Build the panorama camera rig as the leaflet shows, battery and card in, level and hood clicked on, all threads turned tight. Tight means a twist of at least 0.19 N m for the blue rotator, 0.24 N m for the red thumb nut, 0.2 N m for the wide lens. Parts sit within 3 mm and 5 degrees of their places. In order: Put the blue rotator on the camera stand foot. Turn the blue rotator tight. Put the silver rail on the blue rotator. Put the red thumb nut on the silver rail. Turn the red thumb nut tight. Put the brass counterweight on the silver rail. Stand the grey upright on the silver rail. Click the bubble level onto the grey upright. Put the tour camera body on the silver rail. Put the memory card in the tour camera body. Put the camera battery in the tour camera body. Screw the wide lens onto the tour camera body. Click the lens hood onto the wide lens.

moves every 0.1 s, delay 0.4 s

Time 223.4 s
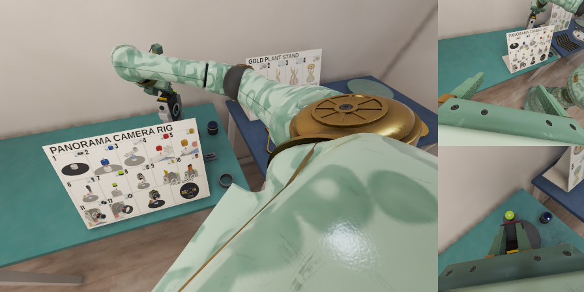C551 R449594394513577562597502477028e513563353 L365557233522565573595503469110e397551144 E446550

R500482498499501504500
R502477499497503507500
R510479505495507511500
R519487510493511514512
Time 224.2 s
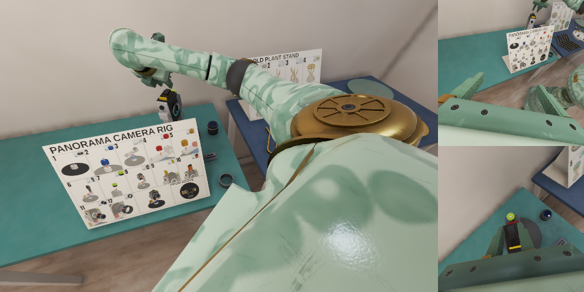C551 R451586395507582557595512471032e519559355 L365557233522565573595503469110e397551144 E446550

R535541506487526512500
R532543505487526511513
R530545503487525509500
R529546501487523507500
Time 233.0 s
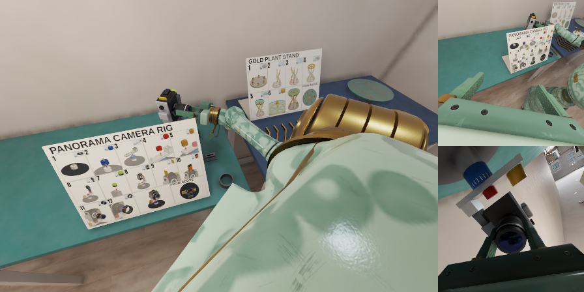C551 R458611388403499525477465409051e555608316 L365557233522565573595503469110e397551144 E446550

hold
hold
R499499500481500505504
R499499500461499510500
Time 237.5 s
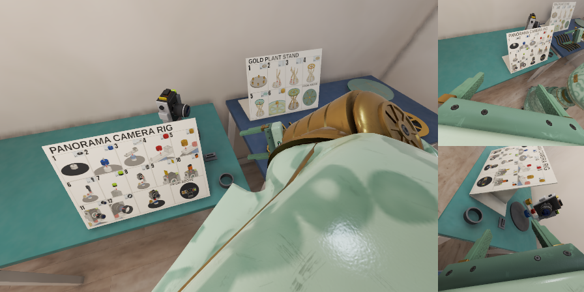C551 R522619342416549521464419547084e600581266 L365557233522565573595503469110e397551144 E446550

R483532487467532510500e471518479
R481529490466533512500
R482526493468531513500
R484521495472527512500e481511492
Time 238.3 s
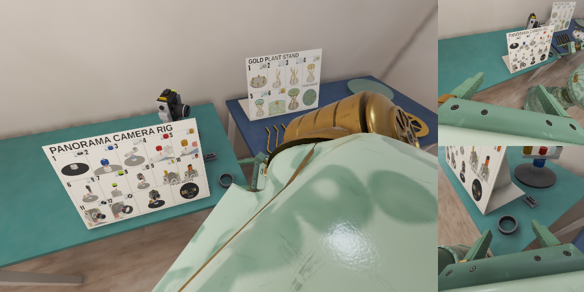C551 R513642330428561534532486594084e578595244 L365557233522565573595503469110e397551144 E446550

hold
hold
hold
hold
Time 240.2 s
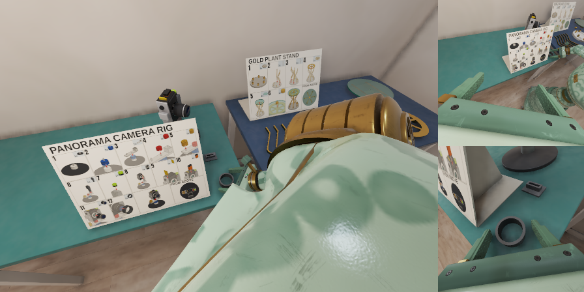C551 R504655333429561535544500590084e569603248 L365557233522565573595503469110e397551144 E446550

R500500500500500500490
R500500500500500501490
R500500500500500500490
hold
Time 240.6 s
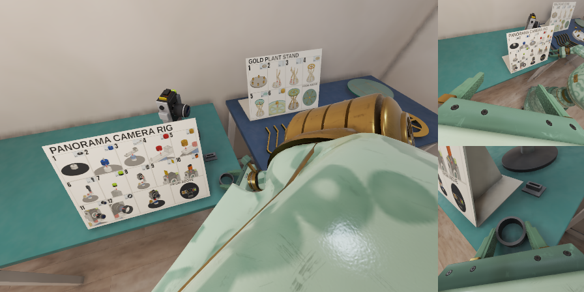C551 R504655333429561535544500590056e569603248 L365557233522565573595503469110e397551144 E446550

R500500500500500500500
hold
hold
hold
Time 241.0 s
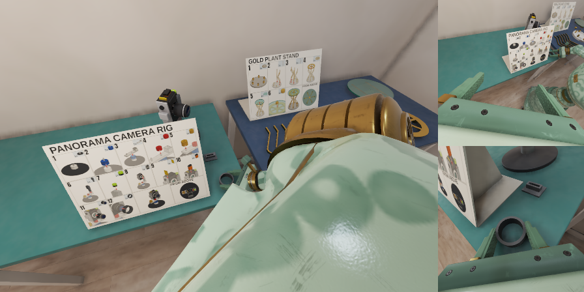C551 R504655333429561535544500590056e569603248 L365557233522565573595503469110e397551144 E446550

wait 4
R500496501501499500500
R499491503502498500500
R497483509505493498500
R495478516509486497500e515503527
R492475525514477496500e522505545
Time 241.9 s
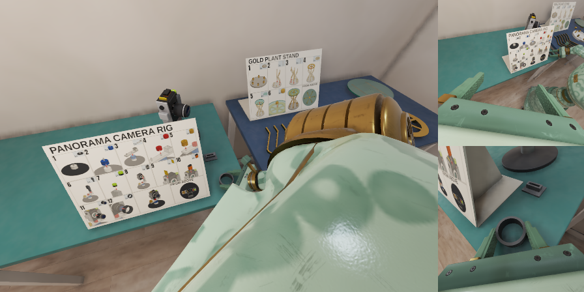C551 R504655333429561534543500590056e569603248 L365557233522565573595503469110e397551144 E446550

R489475530519471494500
R487477531522467493500
R486479528524466494500
R487481525525465494500e507495559
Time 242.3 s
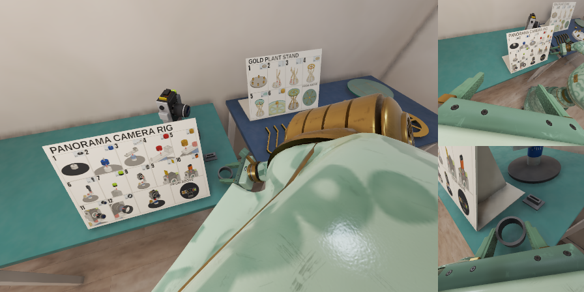C551 R502646339425560528525486596056e575604259 L365557233522565573595503469110e397551144 E446550

R487482523526465494500e500494555
R486483523527465494500e497493553
R486485522528465494500e494492550
R486486521529465495500e490491547
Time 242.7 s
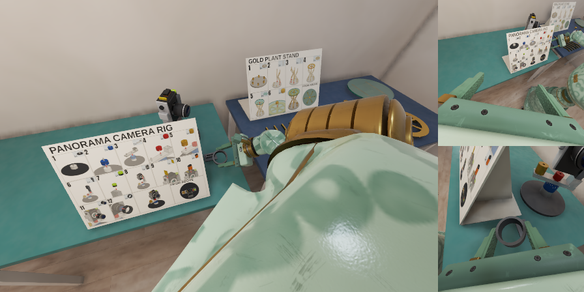C551 R496637351421560511477454585056e582603285 L365557233522565573595503469110e397551144 E446550

R486486521529465495500e487490543
R486487522530465494500e484490541
R487489522531465494500e482490538
R487490522531466494500e482490534
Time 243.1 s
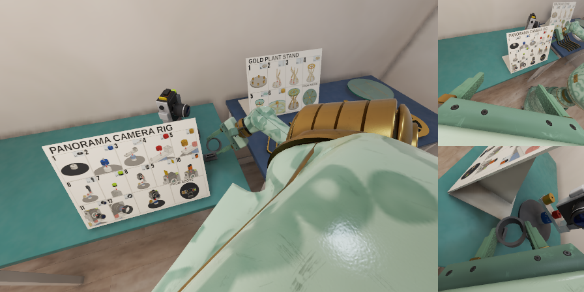C551 R490630360424565498439431538056e579600306 L365557233522565573595503469110e397551144 E446550

R487490522531467493500e481489530
R487490522530468492500e480490528
R487489522530469492500e480490525
R487487521529470491500e482490522
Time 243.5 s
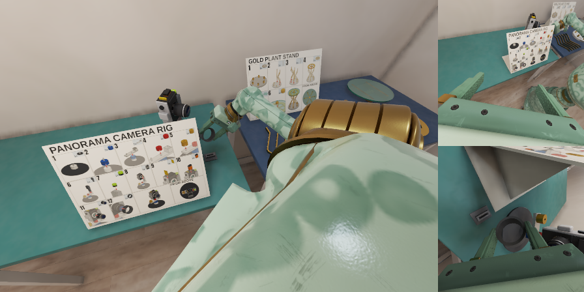C551 R484626369433574493430434473056e572596322 L365557233522565573595503469110e397551144 E446550

R488483519528472490500e483488520
R489481515526476490500
R490480512522479491500
R492484508516485493500
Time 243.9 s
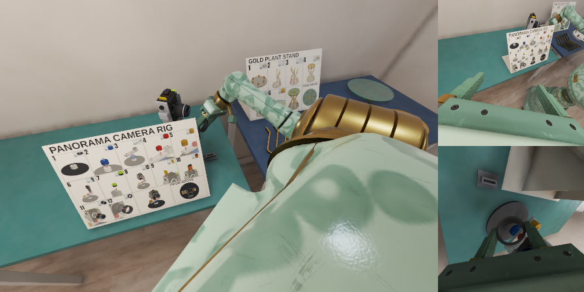C551 R479621378445583499449465421056e564591333 L365557233522565573595503469110e397551144 E446550

R495489505510490496500
R498495502505495499500
hold
hold
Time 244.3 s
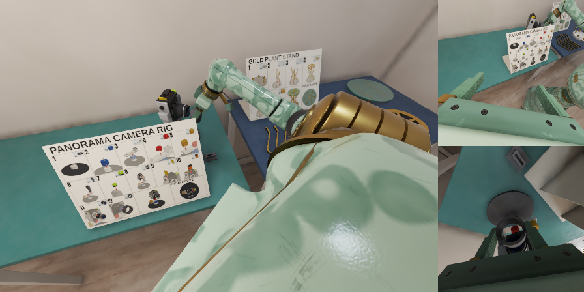C551 R474614384454588512474499404056e558587340 L365557233522565573595503469110e397551144 E446550

hold
hold
hold
hold
R498498500500500499500
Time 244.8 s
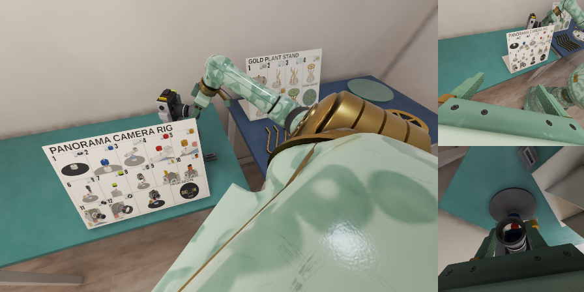C551 R474613384455588514478504403056e558586340 L365557233522565573595503469110e397551144 E446550

R497496500
R495496500
R495498501
R495500501
R495500501
R497501500
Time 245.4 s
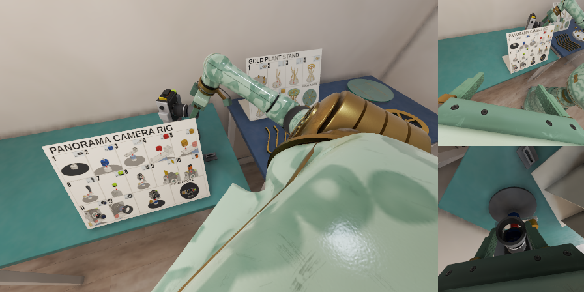C551 R473612384456588514478504403056e557586341 L365557233522565573595503469110e397551144 E446550

R499502500
R500502500501500501500
R499502500501500503500
R498503500501500505500
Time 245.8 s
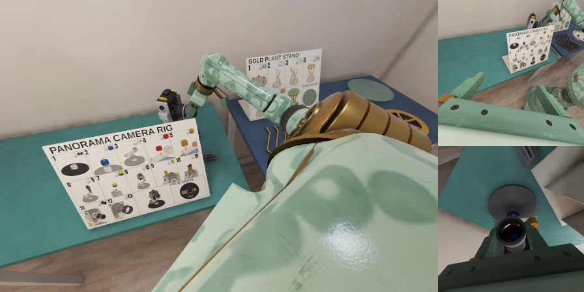C551 R471612385456589514478504403056e555586341 L365557233522565573595503469110e397551144 E446550

R498503500501500507500e503513489
R497502500502500508500
R497501501502500508500
R496500501502499508500
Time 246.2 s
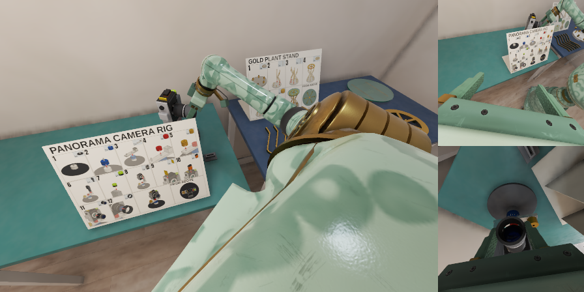C551 R470613385452586515478504403056e555588340 L365557233522565573595503469110e397551144 E446550

R497499501502499507500
R498499500501500504500
hold
hold
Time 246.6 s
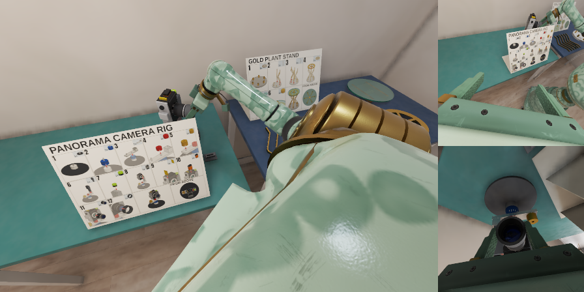C551 R469613385442580517478505403056e557593335 L365557233522565573595503469110e397551144 E446550

hold
R499499500
R497499500
R495499500
R493499501500500501500
R491500501
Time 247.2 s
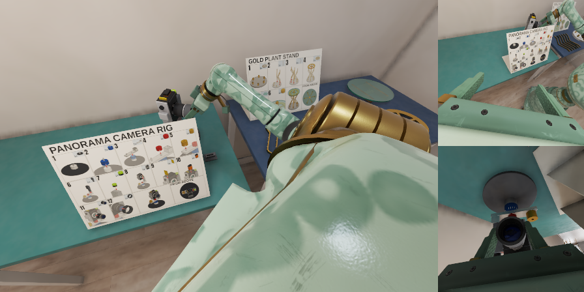C551 R468613385439577518478505403056e557594334 L365557233522565573595503469110e397551144 E446550

R489500501
R489501502
R489501502
hold
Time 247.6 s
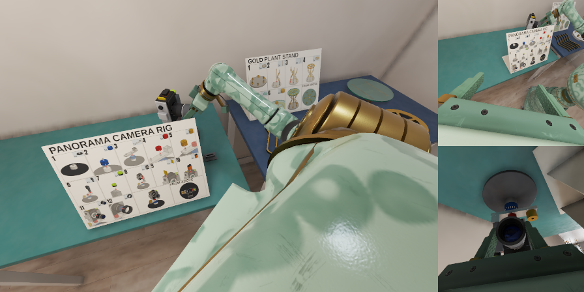C551 R467612386439577518477504403056e555594335 L365557233522565573595503469110e396551144 E446550

hold
R492502501
R494502500
R498502499
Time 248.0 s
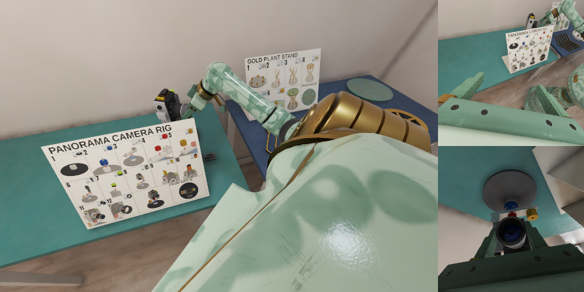C551 R466612386440578518477504403056e554593336 L365556233522565573595503469110e396551144 E446550

R502502499
R504502498
R505501498
hold
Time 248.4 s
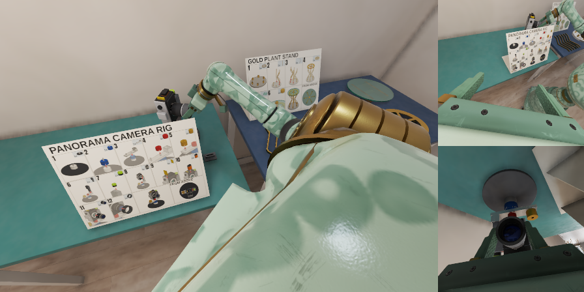C551 R467612385440578518476505403056e555593335 L365557233522565573595503469110e396551144 E446550

R503500497
hold
hold
R501499498
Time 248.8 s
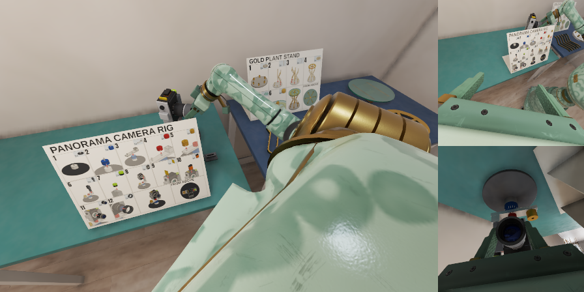C551 R469613385438577518477505403056e558594333 L365557232522565573595503469110e397551144 E446550

R501499499
R500499499
R499499499500500500520
hold
R500500500
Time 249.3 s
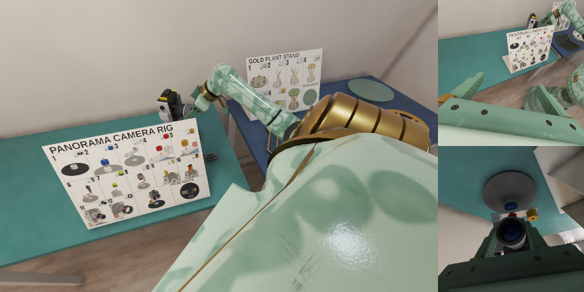C551 R468613385438576518477505403056e558594333 L365557233522565573595503469110e397551144 E446550

hold
hold
hold
R506500498
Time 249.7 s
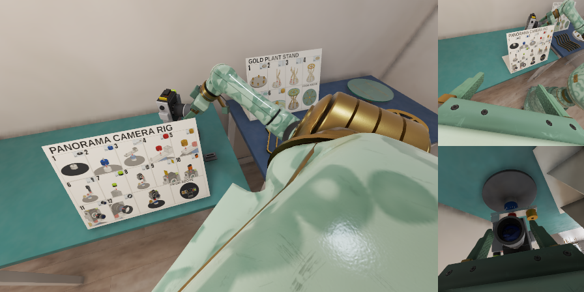C551 R468613385438576518477505403076e557594334 L365557233522565573595503469110e397551144 E446550

R512499497e508500495
R518494496e514498495
R520486495e518494497
R518474496500501500500e518487503
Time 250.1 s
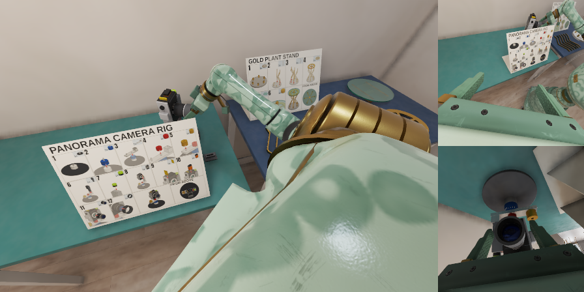C551 R469613385438576518477505403076e558594333 L365557233522565573595503469110e397551144 E446550

R512462497e514480510
R506451499500501501500
R501446500
R500447500500499500500
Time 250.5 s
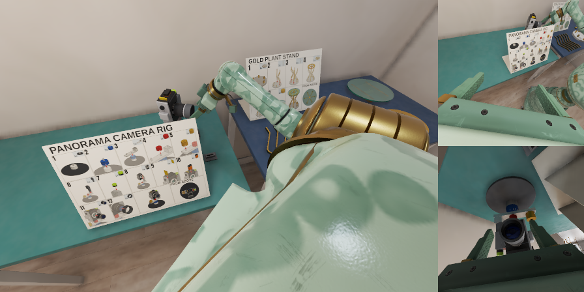C551 R476607383438576519477505403076e565591332 L365557233522565573595503469110e397551144 E446550

R500453500e502464521
R500465500499499499500e500472515
R500477500
R500489500
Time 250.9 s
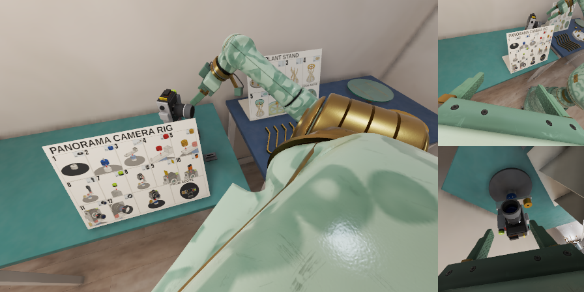C551 R478587383438576519476505403076e568578341 L365557233522565573595503469110e397551144 E446550

hold
R500499500
hold
hold
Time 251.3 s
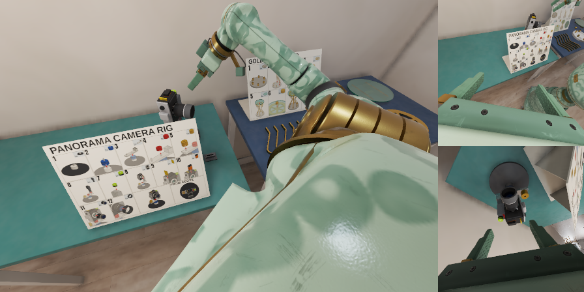C551 R478576383439577518477505403076e569569345 L365557233522565573595503469110e397551144 E446550

hold
hold
hold
hold
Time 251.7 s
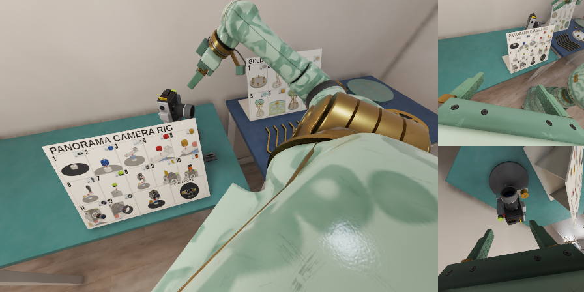C551 R478576383438577518477504403076e569569345 L365557233522565573595503469110e397551144 E446550

hold
hold
hold
hold
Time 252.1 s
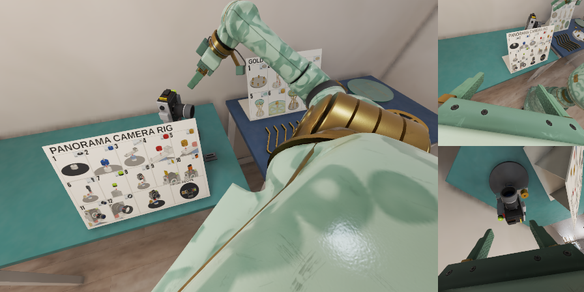C551 R478576383438577518477504403076e569569345 L365557233522565573595503469110e397551144 E446550

done
